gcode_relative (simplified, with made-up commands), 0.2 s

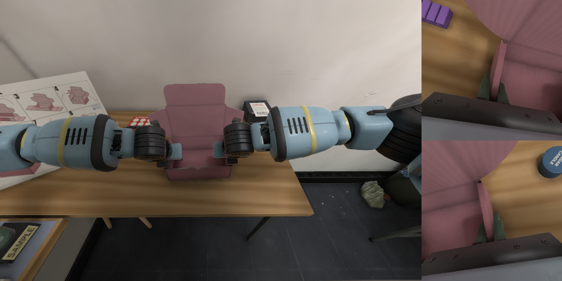R 553 -66 28, 47 2 -88, 5 -100 0, 9. L 543 144 29, 47 2 -88, 5 -100 0, 9. Base. Head -1 46. Camera 217 -1 456, 70 -1 -72, -1 -100 0

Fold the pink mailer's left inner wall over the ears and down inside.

T1 G91 G1 X-0.3 Y3.0 Z-3.3 A0.0 B0.0 C0.6 S7.3
T2 G91 G1 X-1.1 Y1.4 Z-14.0 A0.2 B0.0 C0.0 S7.4
